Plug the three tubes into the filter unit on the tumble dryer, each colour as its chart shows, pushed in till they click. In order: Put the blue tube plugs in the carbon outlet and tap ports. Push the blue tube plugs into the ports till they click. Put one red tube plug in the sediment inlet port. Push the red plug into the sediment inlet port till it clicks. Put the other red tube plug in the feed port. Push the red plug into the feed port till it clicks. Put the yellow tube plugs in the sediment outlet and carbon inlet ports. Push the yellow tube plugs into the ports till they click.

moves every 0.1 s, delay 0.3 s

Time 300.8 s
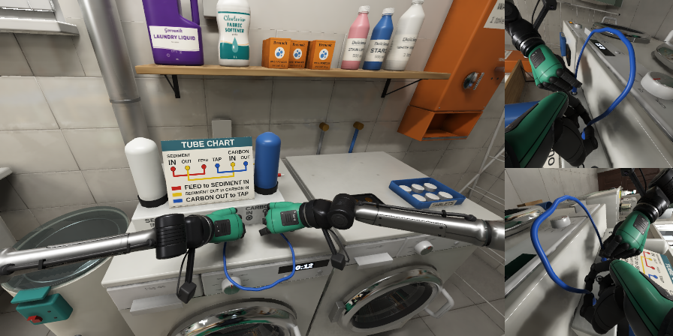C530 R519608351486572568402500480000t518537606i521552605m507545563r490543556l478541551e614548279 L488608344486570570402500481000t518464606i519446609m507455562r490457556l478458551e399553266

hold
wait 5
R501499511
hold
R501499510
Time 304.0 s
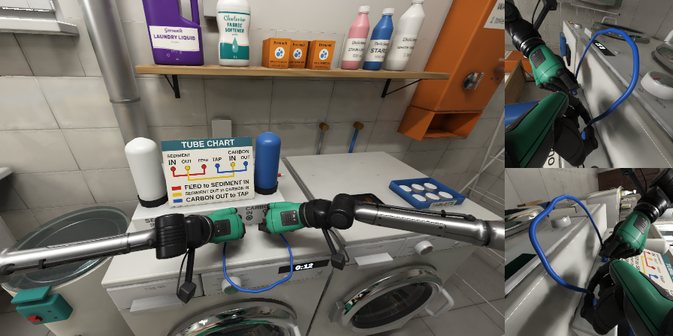C530 R520608351486572568402500480000t517536606i520553605m507545563r490543556l478541551e614548279 L488608344486570570402500481000t518464606i519446609m507455562r490457556l478458551e399553266

hold
R500498510
R501498511
R502499511
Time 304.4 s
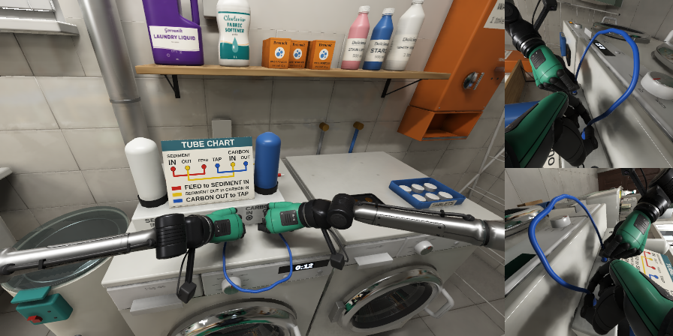C530 R519608351486572568402500480000t517536605i520553605m507545563r490543556l478541551e614549279 L488608344486570570402500481000t518464606i519446609m507455562r490457556l478458551e399553266

R502499511
R501500510
R500500511
R499499511
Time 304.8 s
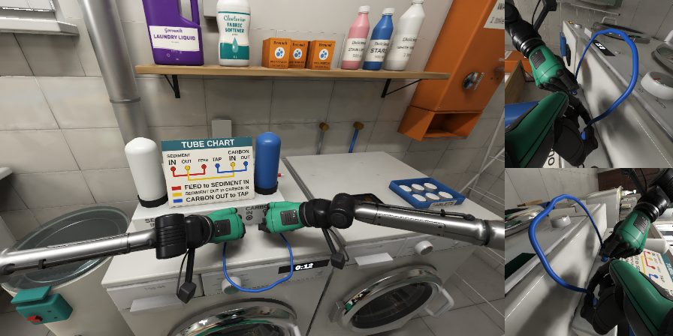C530 R519608352486572568402500480000t517536605i520553605m507545563r490543556l478541551e614549279 L488608344486570570402500481000t518464606i519446609m507455562r490457556l478458551e399553266

R498499510
hold
hold
hold
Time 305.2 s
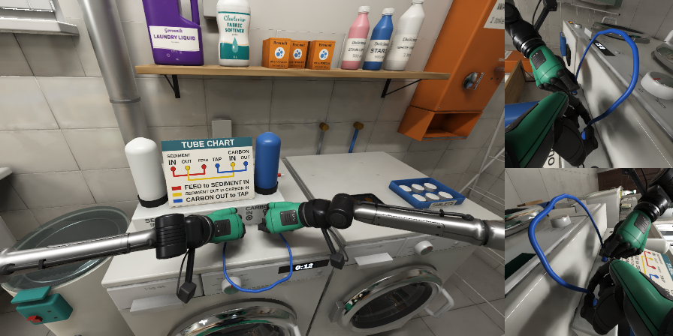C530 R519609352486572568402500480000t517536605i520552605m507545563r490543556l478541551e614549279 L488608344486570570402500481000t518464606i519446609m507455562r490457556l478458551e399553266

hold
R500500502
R501499502
R502499502
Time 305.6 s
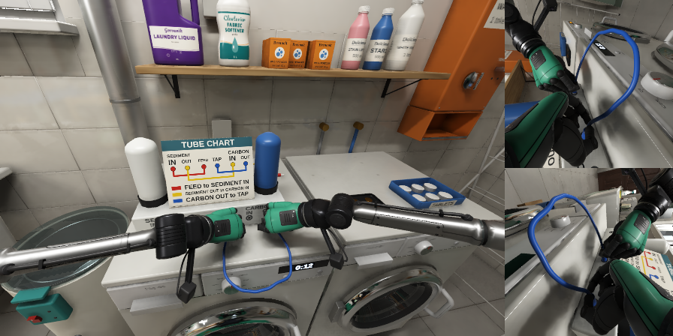C530 R519609352486572568402500480000t517536605i520552605m507545563r490543556l478541551e614549279 L488608344486570570402500481000t518464606i519446609m507455562r490457556l478458551e399553266

R502499500
Ri501492498
hold
hold
